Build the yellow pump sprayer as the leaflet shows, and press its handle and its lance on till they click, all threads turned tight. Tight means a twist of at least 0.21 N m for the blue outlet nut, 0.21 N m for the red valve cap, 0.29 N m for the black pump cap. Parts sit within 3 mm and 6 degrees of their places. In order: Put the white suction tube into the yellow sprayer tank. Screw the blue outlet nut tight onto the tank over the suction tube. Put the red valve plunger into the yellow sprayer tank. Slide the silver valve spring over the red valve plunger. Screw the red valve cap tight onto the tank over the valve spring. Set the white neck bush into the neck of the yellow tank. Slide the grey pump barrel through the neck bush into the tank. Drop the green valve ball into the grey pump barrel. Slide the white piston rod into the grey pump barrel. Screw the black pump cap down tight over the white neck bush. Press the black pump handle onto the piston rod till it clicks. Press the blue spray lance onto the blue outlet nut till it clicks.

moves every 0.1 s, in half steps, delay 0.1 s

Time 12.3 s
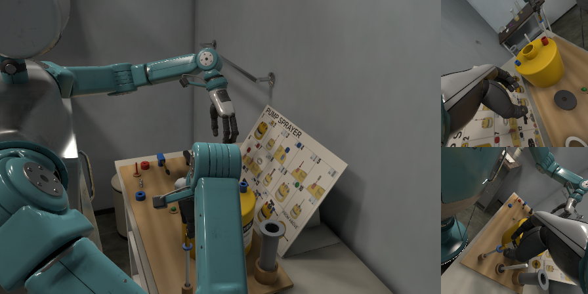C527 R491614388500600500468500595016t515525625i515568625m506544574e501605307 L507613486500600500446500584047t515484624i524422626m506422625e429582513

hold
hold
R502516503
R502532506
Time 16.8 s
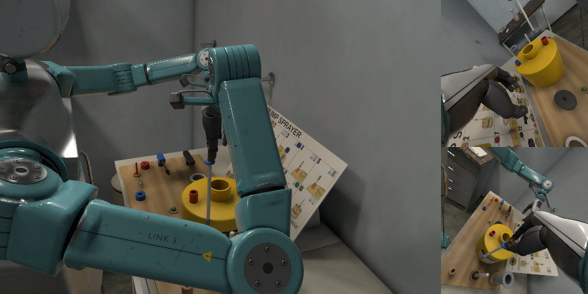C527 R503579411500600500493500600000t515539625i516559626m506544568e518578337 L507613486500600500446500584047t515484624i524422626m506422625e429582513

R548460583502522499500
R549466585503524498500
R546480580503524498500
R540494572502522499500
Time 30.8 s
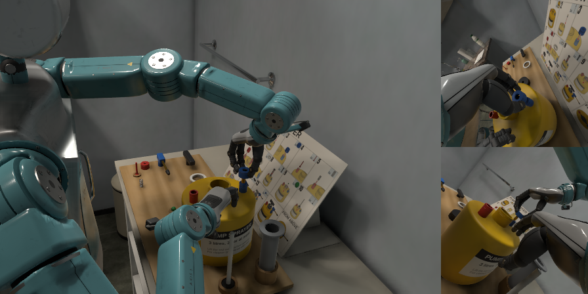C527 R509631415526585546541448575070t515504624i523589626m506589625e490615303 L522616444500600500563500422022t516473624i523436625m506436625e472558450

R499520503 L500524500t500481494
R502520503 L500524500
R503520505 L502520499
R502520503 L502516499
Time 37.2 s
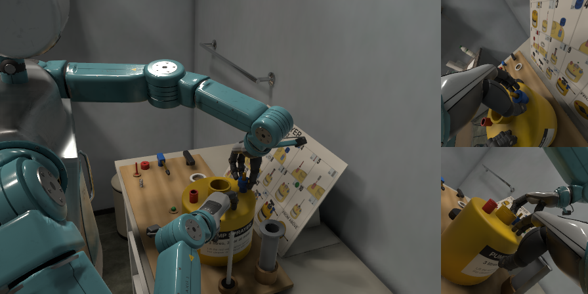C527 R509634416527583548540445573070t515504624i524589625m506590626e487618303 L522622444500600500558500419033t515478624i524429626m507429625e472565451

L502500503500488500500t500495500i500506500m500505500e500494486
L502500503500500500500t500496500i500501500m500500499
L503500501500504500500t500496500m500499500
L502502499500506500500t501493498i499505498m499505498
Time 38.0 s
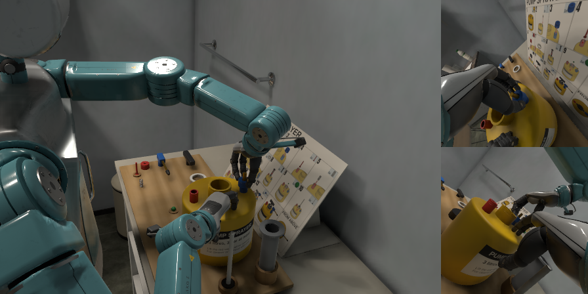C527 R509634416527583548540445573070t515504624i524589625m506589625e487618303 L522622444500600500535500406023t516473624i524434625m506434625e472564456

L502500499500606500500t500482494i499510497m500508497
L500500500498608501500t500481494m500509497
L498502501498608501500
L500500500500608500500
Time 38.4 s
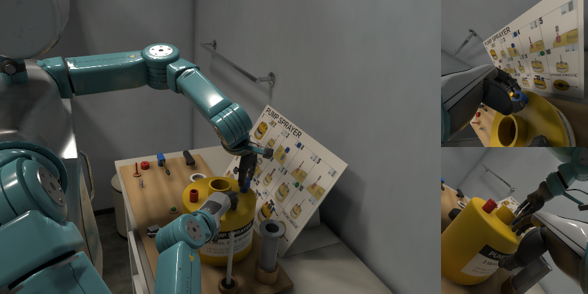C527 R509634416527583548540445573070t515504624i524589625m506589625e487618303 L522622444500600500449500414022t515472624i524435625m506434625e465559478

L499500498500608500500
L497502499498608501500e445492583
Ri500500499 L498502501499608503500
R501520497 L498502501499606503500
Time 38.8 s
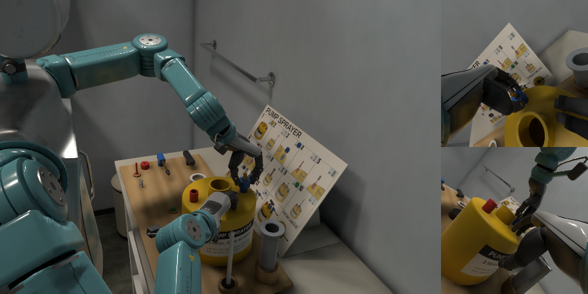C527 R509634416527583548540445573070t515504624i524589625m506589625e487618303 L522622444500600501403500477022t515472624i524435625m506434625e454557495

Rm500487499 L498502501498602501500e458498545
Ri500500501 L500502500497590502500
L500502500497578502500
L500502500498572501500
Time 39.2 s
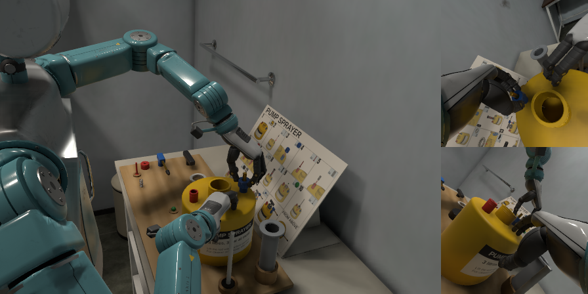C527 R509634416527583548540445573070t515504624i524589625m507589625e487618303 L522622444500600501407499537022t514471624i524435625m506433625e448557501

L501502502498572501500
L503500501498572501500e508562494
L502500499500576500500e518582483
L501502502500590500500e536574460
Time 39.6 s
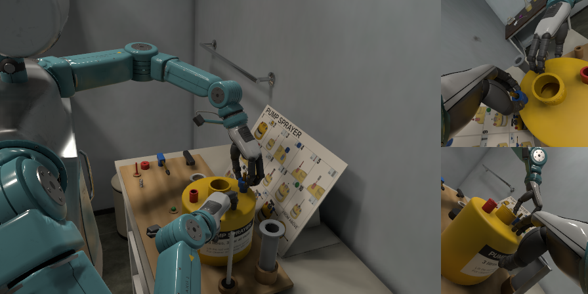C527 R509634416527583548540445573070t515504624i524589626m507589625e487618303 L522622444500600500439500579022t514472624i524435625m506434625e448565502

L501502502500604500500
Ri500500499 L503502501500608500500
L502500499500600500500t502487496i499507498m500507497
L502500499500562500500t500496499i500502499m500502499
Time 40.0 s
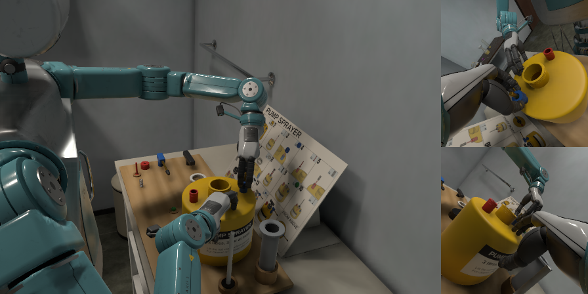C527 R509634416527583548540445573070t515504624i524589625m507589625e487618303 L522623444500600499509501600022t514472624i524435625m506434625e458575489

L502500499503524501500t500501500i500499500m500499500
Rm499488499 Li500498500m500498500
Ri500500501 Lt500501500i500497500m500497500
Rm499488500 Lt500501500i500497500m500497500
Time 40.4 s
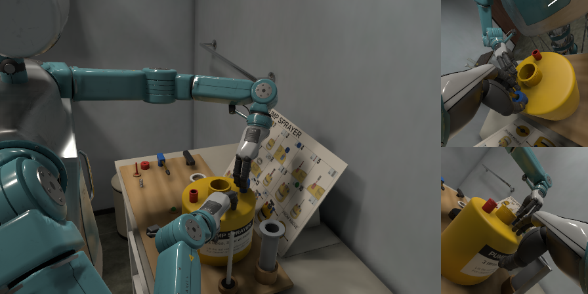C527 R509634416527583548540445573070t515504624i524590625m506589625e487618303 L522622444500600500528501596027t514475624i524433625m506432625e464574480

Lt500503499i500496500m500496500
hold
Lt500502500
Li500499500
Rm500487500 L502502503t501501501i500499500
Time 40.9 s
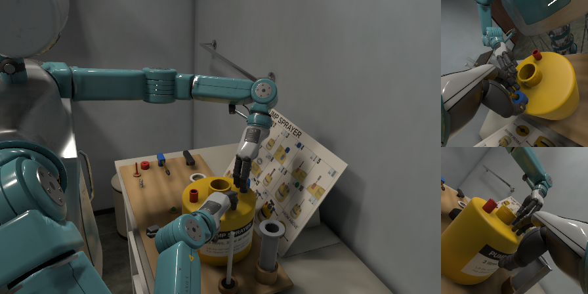C527 R509634416527583548540445573070t515504624i524590626m506590625e487618303 L522622444500600500528500596034t514478623i524429625m506428625e464574480

hold
hold
Ri500499500 L502502499500492500500
Ri500499499 L503502498500456500500i499499500
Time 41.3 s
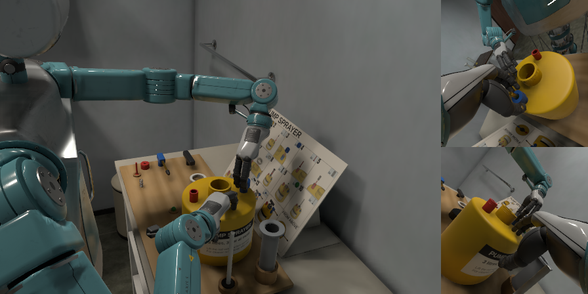C527 R509634416527583548540445573070t515504624i524590626m507590625e487618303 L522623444500600500526500597035t515478624i525429625m506428625e464574481

L504502499500416500500e443506588
L501500502500396500500
L499500498499394498500
L501500497497404499500e451474557
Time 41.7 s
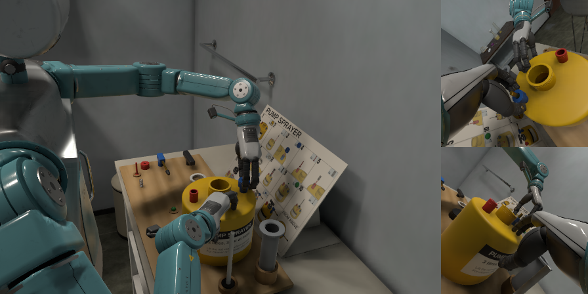C527 R509634416527583548540445573070t515504624i524589625m506589625e487618303 L522623444500600502458498591035t515478624i524428625m506428625e452574498

Ri500500501 L502500499497414499500
L500500500499418498500
L499500498499418498500e489486509
L501500497497416499500
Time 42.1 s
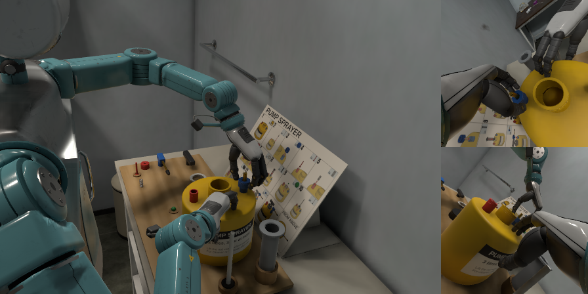C527 R509634416527583548540445573070t515504624i524589626m506589625e487618303 L522623444500600501413499549035t515478624i524428625m506428625e447568503

L503502498497410499500
L504502499500402500500
L506500501500394500500
L503500501500390500500e554500437
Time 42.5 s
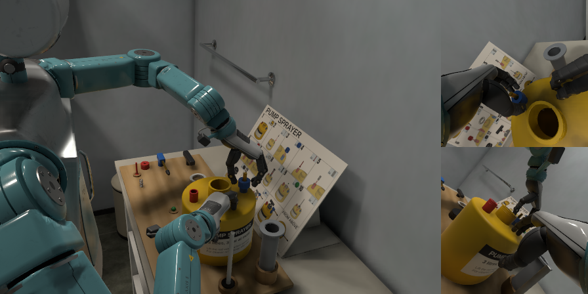C527 R509634416527583548540445573070t515504624i524589626m506589625e487618303 L522623443500600499402500480035t515478624i524428625m506428625e453569497

L503500501503390501500
L503500501503390501500
L502504499501390502500e553494407
Ri500500499m499487499 L500504500501390502500e547464404
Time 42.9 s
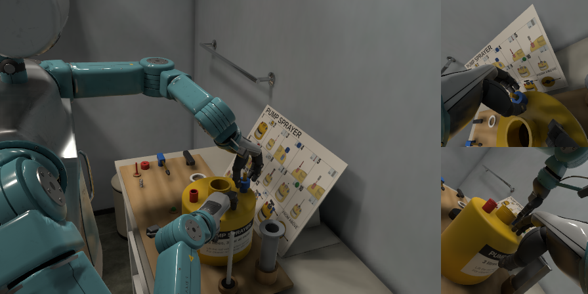C527 R509634416527583548540445573070t515504624i524589626m506589625e487618303 L523623443500600499447499415035t515478624i524428625m506428625e464569480

L503498501501390502500e538466405
L503498501501390502500
L503500501501394502500e521508409
Ri500500501 L500504500501400502500e514494409
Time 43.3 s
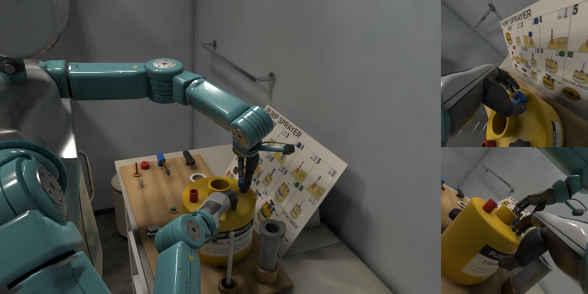C527 R509634416527583548540445573070t515504624i524589625m506589625e487618303 L523623444499600499525500403035t515478624i524428625m506428625e471567460

Rm500488499 L501500502502414499500t500496500i500502500m500504500
L503498501502448499500t500495500i500508500m500505500
L501500502500480500500
Lt500496500i500503500m501500500
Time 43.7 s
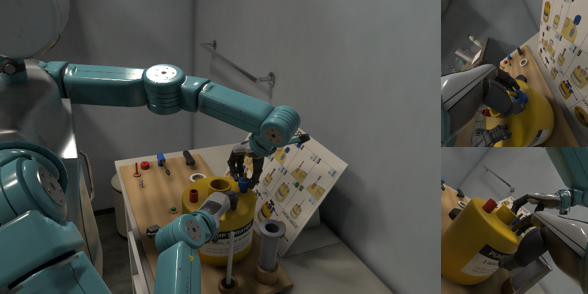C527 R509634416527583548540445573070t515504624i524590626m506589625e487618303 L523622444500600500562500422029t515475624i524432625m506431625e472566448

L503502501500504500500t500496500i500497500m500499500
Rm500488500 L503502501500506500500t500496499i500502500m500503499
L501502502500516500500t501489497i499507499m500507498
L501502502500546500500t502482494i499511497m500511496
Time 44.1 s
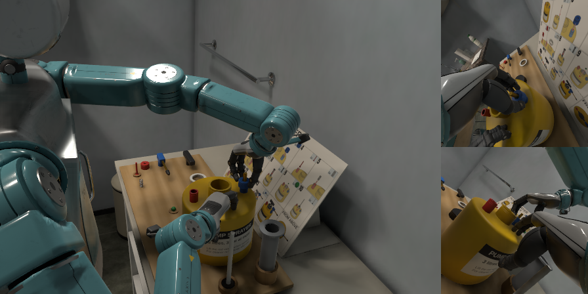C527 R509634416527583548540445573070t515504624i524590626m506590625e487618303 L523623444500600500560500420026t515472624i524432625m506431625e472566448

L500500500500574500500t501481494i499510497e493484569
Ri500499499m500487500 L500500500500592500500t501481494i499510497m499511496e488494583
L503500501500602500500
L500500500500606500500e474472584
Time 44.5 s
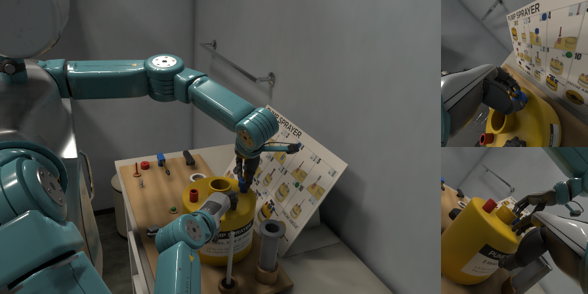C527 R509634416527583548540445573070t515504624i524589625m507590625e487618303 L523623444500600500497500400022t516471624i524435625m506433625e470563466

Ri500499500 L500500500498608501500m500510497
Ri500500501 L500502500498608501500
L501502502498608501500
L499502503498608501500
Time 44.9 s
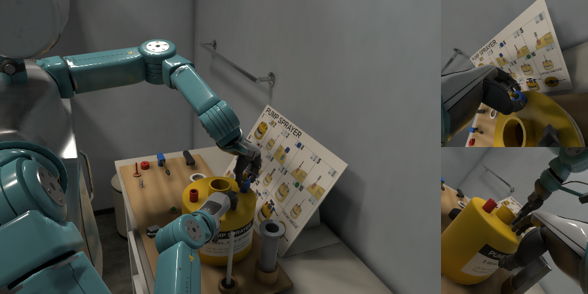C527 R509634416527583548540445573070t515504624i524589625m507590625e487618303 L523623443500600500433500426022t516471624i524435625m506433625e464559480

L499502503500610500500
L501502502500608500500e446496567
L501502502498606501500t499481494
L501502502498596501500
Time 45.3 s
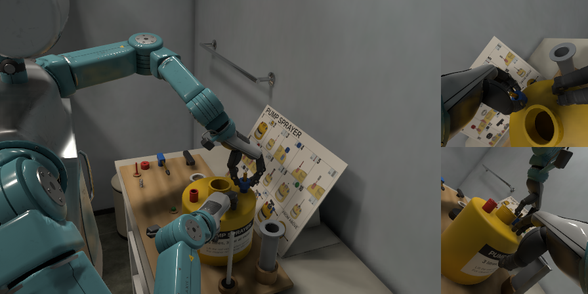C527 R509634416527583548540445573070t515504624i524589626m507590625e487618303 L522623443500600501400500507022t516471624i524435625m506433625e451558499

L502502503498582501500
L502502503498574501500
Rm499487500 L504502502498572501500
L504502502498572501500
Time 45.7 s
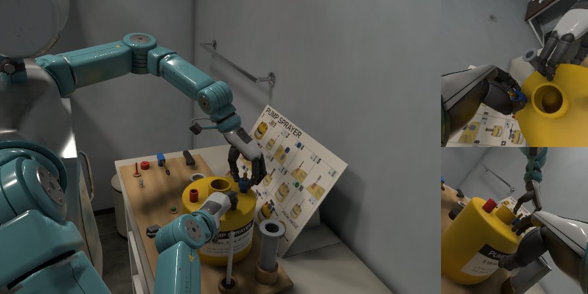C527 R509634416527583548540445573070t515504624i524589626m507590625e487618303 L522623444500600501421499561022t516471624i524435625m506433625e448561502

L506500501498574501500e514568488
Ri500500499 L506500501498582501500e528586469
L504502502498596501500
L503502501498606501500
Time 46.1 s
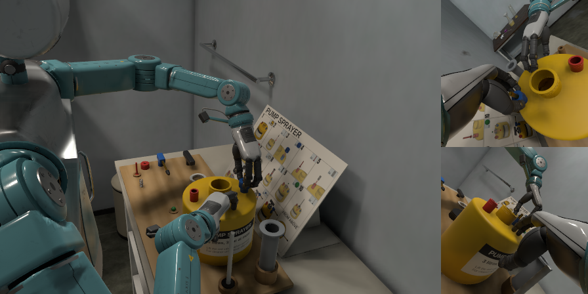C527 R509634416527583548540445573070t515504624i524589625m506590626e487618303 L522623444500600501462500592022t516471624i524435625m506433625e451572499

L504502499499606503500
Ri500500501m500486499 L503500498499582503500t499490497i499504499m500505498
L502500499501542502500t499500500i500501500m500501500
L501500497501514502500t500501500i500499500m500499500
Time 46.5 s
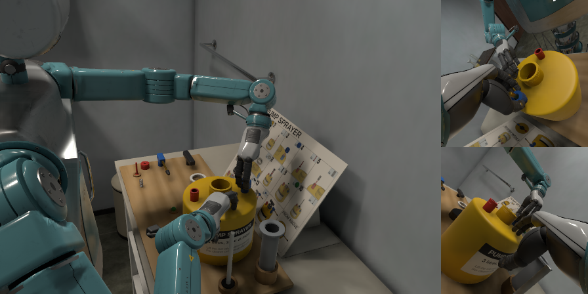C527 R509634416527583548540445573071t515504624i524590625m506590626e487618303 L523623444500600499526500597023t516472624i524435625m506433625e463575481

Lt500501500i500498500m500498500
Lt500501500i500497500m500497500
Lt500502500i500497500m500497500
Rm500486499 L500502500500500500500t500503500i500497500m500497500
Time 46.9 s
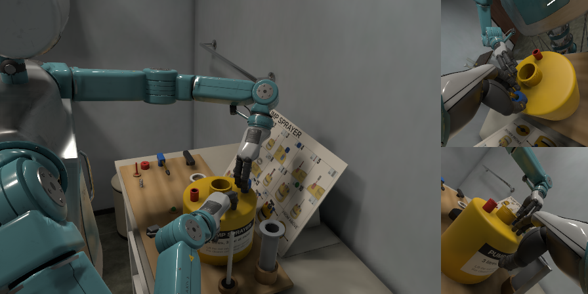C527 R509634416527583548540445573070t515504624i524590626m506590625e487618303 L522623444500600500529500596029t516475624i524432625m506430625e465574479

hold
hold
Lt500501500i500498500m500499500
Ri500499499m500486498 L503500501500490500500t500501500
L504500499500450500500
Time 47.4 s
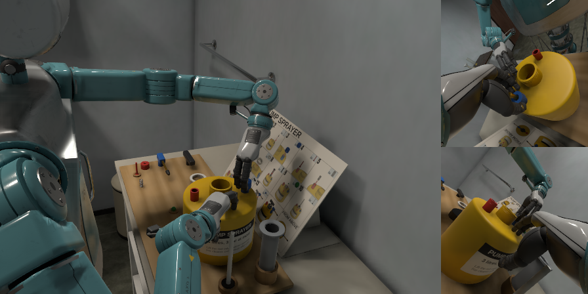C527 R509634416527583548540445573070t515504624i524590626m506590625e487618303 L522623444500600500528500596034t516477624i524429625m506428625e464575480

L504502499500412500500m501500500e445506590
L503502501500396500500
L502500499499396498500
L501500497497404499500
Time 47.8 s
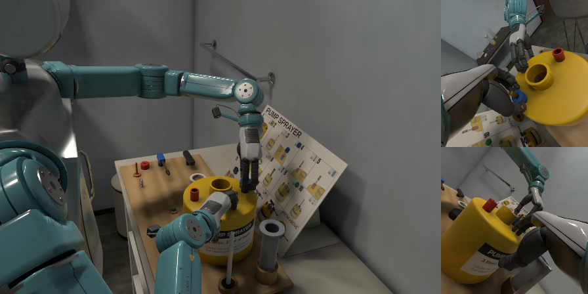C527 R509634416527583548540445573070t515504624i524589625m507589625e487618303 L523623444500600501466499594035t516478624i524428625m507428625e452574497

Ri500500501m500486500 L499500498497412499500e467466537
L499500498499418498500
Rm499486500 L501500497499418498500e491484511
L502500499498416501500
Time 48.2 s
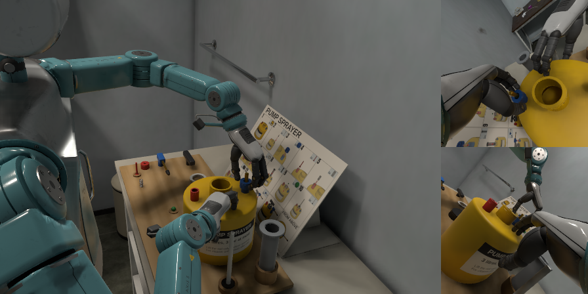C527 R509634416527583548540445573070t515504624i524589625m507590625e487617303 L523623444500600501421499561035t516478624i524428625m507428625e448569502

L503500501498408501500
L504500499499400498500
L503500498501394497500
L503500498500392500500e555500435
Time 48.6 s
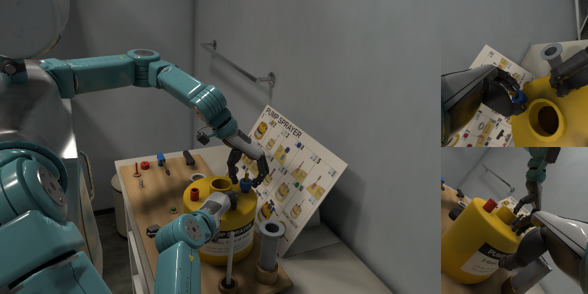C527 R509634416527583548540445573070t515504624i524589626m506590625e487618303 L523623443500600500401500488035t516478624i524428625m507428625e454570496

L504502499501390502500
L503502501501390502500
L500502500501390502500e550492409
L500502500501390502500e545462405
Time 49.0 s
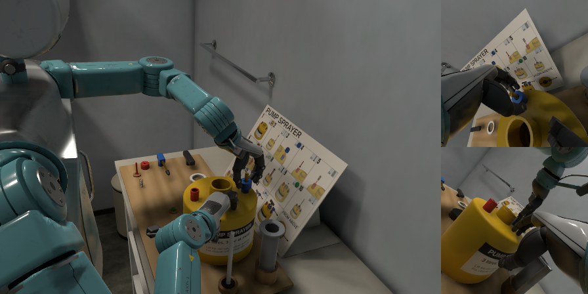C527 R509634416527583548540445573070t515504624i524589626m506590625e487618303 L523623443500600499440499420035t516478624i524428625m507428625e465570479

L503500501503388501500e537468401
Ri501499500 L503500501501388502500
L502500499501398502500e522506406
L500502500501408502500e513494412
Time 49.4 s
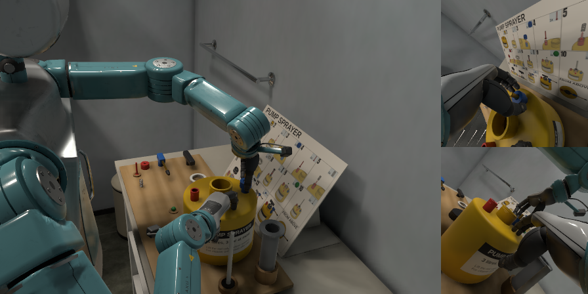C527 R509634416527583548540445573070t515504624i524589626m506590625e487618303 L524623444500600500508500400035t516478624i524428625m507428625e470567464

Ri500499500 L501500502502420499500t500497500i499502500m500503500
Rm500485499 L503498501499448498500t500495500i499504500m500505500
L503500501500478500500m500505500
Lt499496500i500504500m500505500
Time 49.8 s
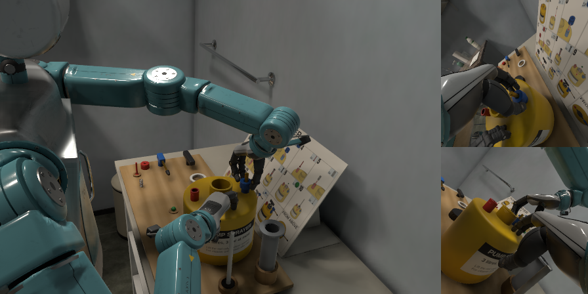C527 R509634416527583548540445573070t515504624i524589625m506590625e487618303 L523623443500600499561500420031t516476624i524430625m507430625e472567448

L501502502500502500500t499496500i500504500m500501500
L501502502500504500500t500497499i500501500m500502499e500490507
Ri499500500 L500502500500510500500t501489497i499503499m499506498e501488512
L500502500500538500500t502482494i499507498m499509496e499492546
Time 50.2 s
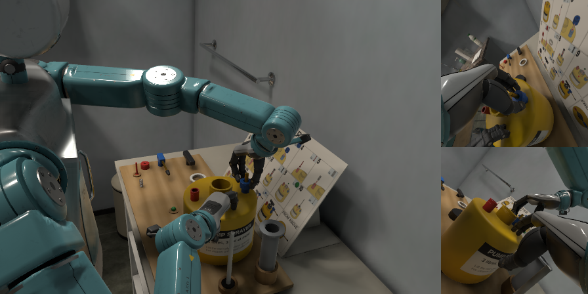C527 R509634416527583548540445573070t515504624i524589625m506589625e487618303 L524623444500600500562500421026t515474625i524433625m507433626e472566447

L501502502500568500500t502480494i499509497m499510496e493494577
L501500502500586500500i499510497m500510496
L503500501500598500500i499509498m500509497
L503500501500606500500t500481494
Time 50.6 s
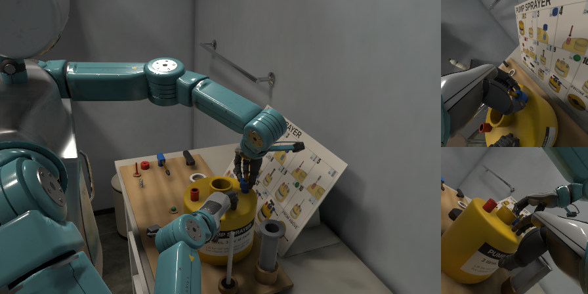C527 R509634416527583548540445573070t515504624i523589625m506589625e487618303 L523623443500600500523500403023t517472624i524434625m506434625e471564460

L501500502498610501500
L500502500498610501500e463490592
L500502500498610501500
L500502500498610501500
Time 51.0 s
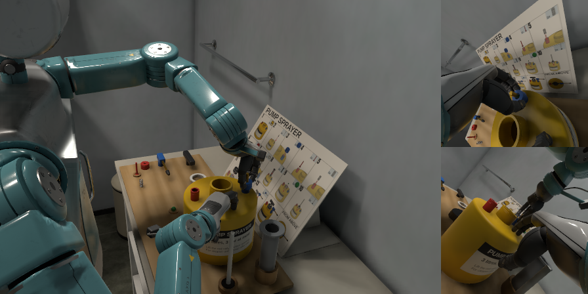C527 R509634416527583548540445573070t515504624i523589625m506589625e487618303 L523623443500600500437500422022t516471624i524433625m506434625e463559483

L500502500500608500500e447492579
L500502500500606500500
Rm500486499 L500502500498604501500
Ri501499499 L500502500497598502500e460502544
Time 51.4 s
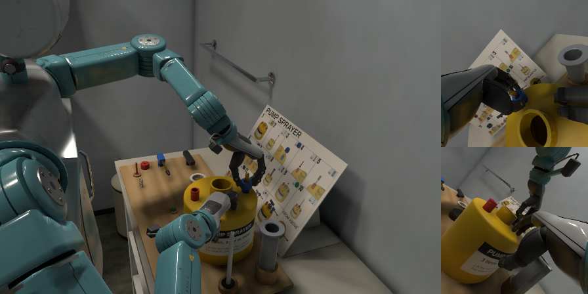C527 R509634416527583548540445573070t515504624i523589625m506589625e487618303 L523623443500600501402500482022t516471624i524433625m506434625e454558495

L500502500497586502500
L500502500498578501500
L500502500498574501500
Ri500501501 L502502499498572501500
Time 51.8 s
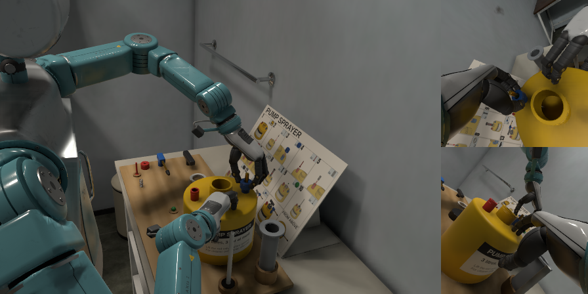C527 R509634416527583548540445573070t515504624i524588624m507589625e487618303 L523623444500600501415500552022t516471624i524433625m506434625e448561502

L502502499500572500500e512560489
L502500499500578500500e522576476
L500502500500592500500t500482494
L502502499500604500500
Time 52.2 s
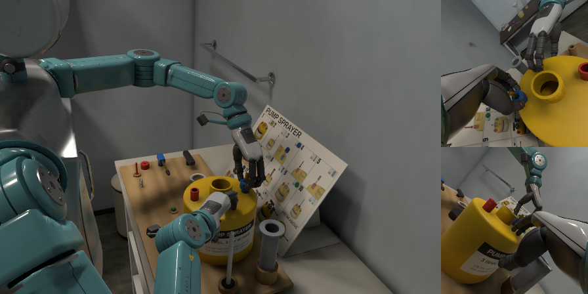C527 R509634416527583548540445573070t515504624i524590625m507589625e487618303 L523623444500600500456500590022t516471624i524433625m506434625e453574497

Rm499487500 L502502499501606502500
L502502499501596502500t500486496i499507498m500507497
L500500500501560502500t500495499i500502499m500502499
L500500500503524501500t501500500i500499500m500499500
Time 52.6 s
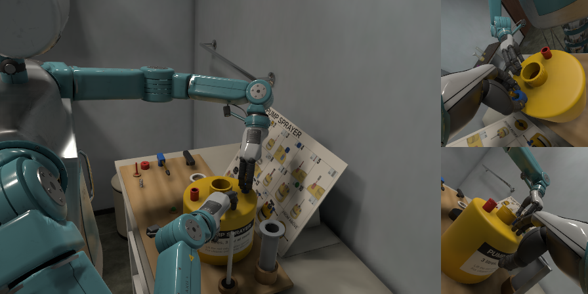C527 R509634416527583548540445573070t515504624i524590625m507589625e487618303 L523623444500600499520501598023t515471624i524434625m506434625e463575481

Lt500501500i500498500m500498500
L500500500503502501500i500497500m500498500
Lt500501499i500497500m500497500
L501502502t500502499i500496500m500496500
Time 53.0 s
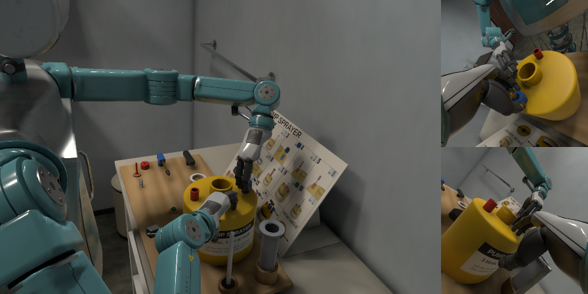C527 R509634416527583548540445573070t515504624i524590625m506589625e487618303 L523623444500600499530501595027t515474624i524432625m506432625e466574477

Li500498500
Rm500487499 Lt500502500
L503502501500476500500
L504502499500434500500t500502501i500499500e458506578
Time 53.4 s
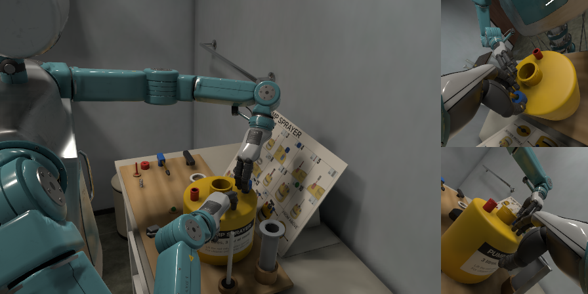C527 R509634416527583548540445573070t515504624i524590625m506589625e487618303 L523623444500600500531500595033t515476623i524429625m506428625e466574477

L503502501500406500500
Rm499488500 L500500500500396500500m501499500
L502500499499398498500
L502500499497406499500e456470553
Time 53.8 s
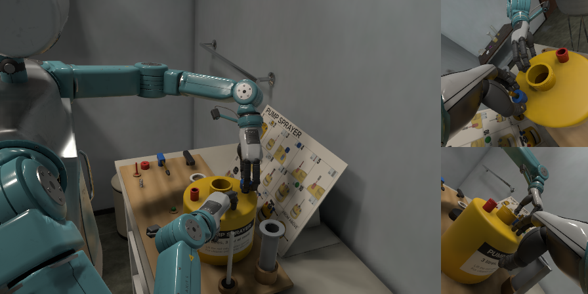C527 R509634416527583548540445573070t515504624i524590625m506589625e487618303 L523624444499600502471498596035t515478624i524428625m506428625e455575494

L501500497497414499500
L501500497499420498500
L502500499499420498500e491486508
L502500499497420499500
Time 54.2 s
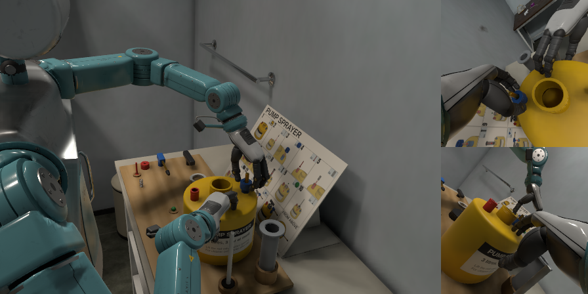C527 R509634416527583548540445573070t515504624i524590625m506589625e487618303 L523623443500600501415499553036t515478624i524428625m507427625e448567502

R503526501 L503500501498412501500
R503534501 L504500499500402500500
R504536499 L504500499502394499500
R504536499i499499500m500488500 L504502499500390500500e554502433
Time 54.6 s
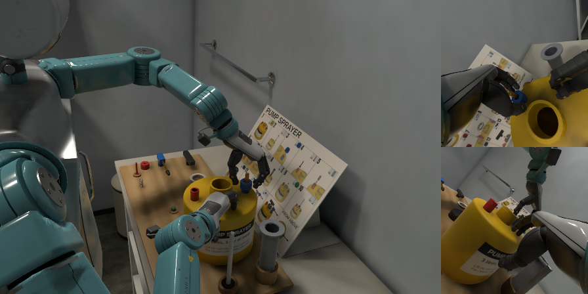C527 R509635416528583549539444573070t515504624i524590625m506589625e487618303 L523623443499600500400499497036t515478624i524428625m507427625e452568499

L506502501500388500500
L504502502502388499500
Rm500487501 L503504501501390502500e550506406
L503504501501390504500e544480403
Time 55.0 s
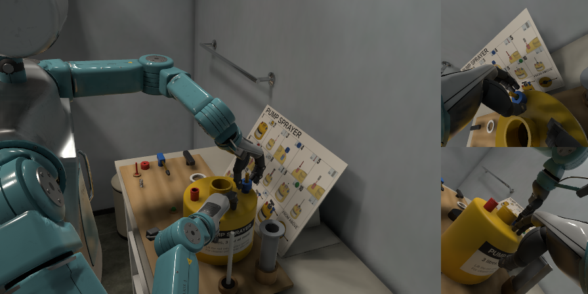C527 R509635416528582550539443572071t515504624i524590625m506590624e486619302 L524623443501600499441500419036t515478624i524428625m507427625e465570478

Ri500498500 L503502501501390502500e537472401
L504500502503390501500
Rm500486501 L504500502500398500500e519506410
L501504502500412500500e512498417
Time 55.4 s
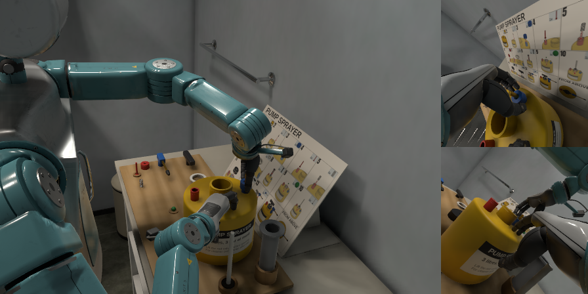C527 R509635416528582550539443572071t515504624i524590625m506590624e486619302 L524623443500600500519500402036t515478624i524428625m507427625e471567458

Ri499497500 L501502502501424502500t500498500i500501500m500502500
L504500502500450500500t500495500i500504500m500505500
Rm500486502 L504500502500476500500
Rm500485502 Lt500496500i500504500m500505500
